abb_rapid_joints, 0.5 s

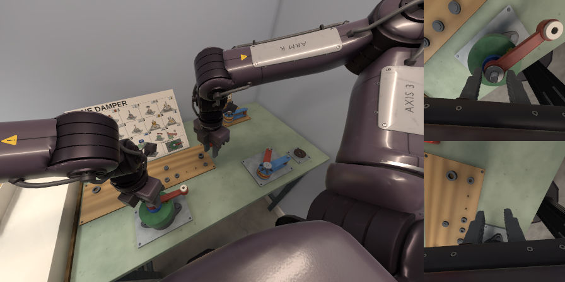R joints 136 41 -122 120 -73 29 53, 414 -172 186, 0 0 -100, -94 -35 0, 29. L joints 124 25 -109 126 -69 23 -35, 351 57 146, 0 0 -100, -70 -71 0, 37. Torso joints 728. Base. Camera 128 -36 572, 62 -30 -73, -44 -90 0
T_ROB_R: MoveAbsJ [135.8,40.6,-122.4,119.9,-73.1,28.7,53.1], vmax, fine, tool0;
T_ROB_R: g_MoveTo 29.4;
T_ROB_L: MoveAbsJ [123.9,24.9,-108.7,125.6,-69.2,22.6,-34.7], vmax, fine, tool0;
T_ROB_L: g_MoveTo 37.4;
Set_torso [728.2];
Set_base [0.0,0.0,0.0];

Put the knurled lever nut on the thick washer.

T_ROB_R: MoveAbsJ [135.7,40.6,-122.4,119.8,-73.1,28.7,53.1], vmax, fine, tool0;
T_ROB_L: MoveAbsJ [127.9,26.3,-109.3,121.2,-71.1,27.9,-30.7], vmax, fine, tool0;
T_ROB_L: g_MoveTo 45.4;
Set_base [0.1,-0.1,0.0];
